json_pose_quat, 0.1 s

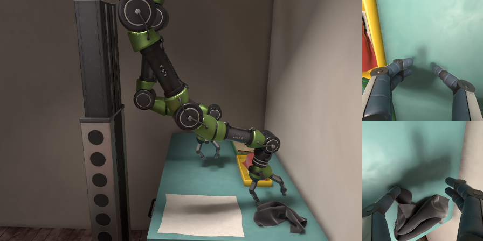R 574 -107 839, 40 0 -92, 92 0 40, 92, tips 0 -55 146, 12 54 146, -12 54 147. L 344 221 864, 24 0 -97, -97 0 -24, 39, tips 0 29 145, 12 -27 147, -12 -28 147. Base. Camera 275 -1239 1491, -5 96 -28, 100 5 -1
{"right": {"position": [0.574, -0.107, 0.839], "rotation": [0.146, 0.692, 0.692, 0.145], "gripper": 0.092, "thumb": [0.000, -0.055, 0.146], "index": [0.012, 0.054, 0.146], "middle": [-0.012, 0.054, 0.147]}, "left": {"position": [0.344, 0.221, 0.864], "rotation": [0.085, -0.701, 0.703, -0.086], "gripper": 0.039, "thumb": [0.000, 0.029, 0.145], "index": [0.012, -0.027, 0.147], "middle": [-0.012, -0.028, 0.147]}, "base": [0.000, 0.000, 0.000]}

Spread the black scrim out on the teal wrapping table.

{"right": {"position": [0.573, -0.093, 0.837], "rotation": [0.147, 0.692, 0.691, 0.148], "gripper": 0.093, "thumb": [0.000, -0.057, 0.145], "middle": [-0.012, 0.054, 0.146]}, "left": {"thumb": [0.000, 0.028, 0.145], "index": [0.012, -0.028, 0.146], "middle": [-0.012, -0.027, 0.147]}}
